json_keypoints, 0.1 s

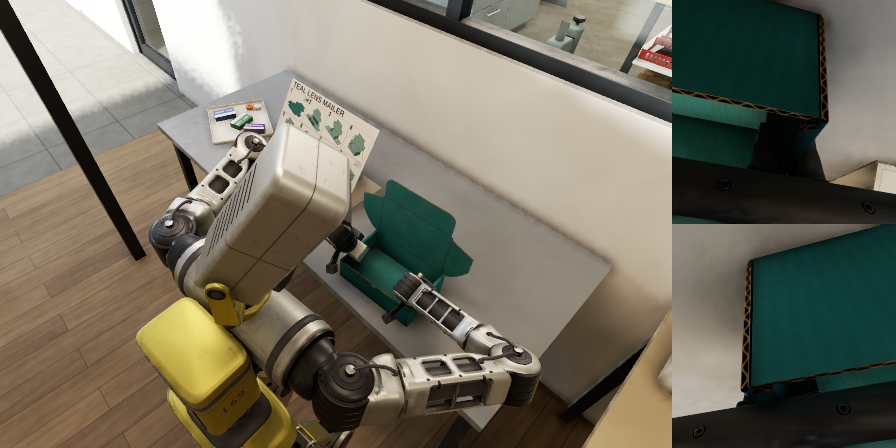R 461 -150 801, 45 -2 -89, 3 100 0, 9. L 473 85 816, 47 -1 -88, 3 100 0, 9. Base. Camera -140 -371 1791, 50 45 -74, 67 -74 0
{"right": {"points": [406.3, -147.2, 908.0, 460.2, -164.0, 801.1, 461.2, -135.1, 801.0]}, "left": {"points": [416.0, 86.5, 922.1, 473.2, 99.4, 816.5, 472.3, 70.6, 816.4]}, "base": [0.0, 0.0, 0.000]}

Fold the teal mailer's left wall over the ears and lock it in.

{"right": {"points": [406.4, -147.9, 897.7, 462.5, -160.9, 792.0, 463.4, -140.9, 791.9]}, "left": {"points": [418.0, 84.4, 923.4, 473.9, 94.2, 817.0, 473.0, 70.2, 817.0]}}
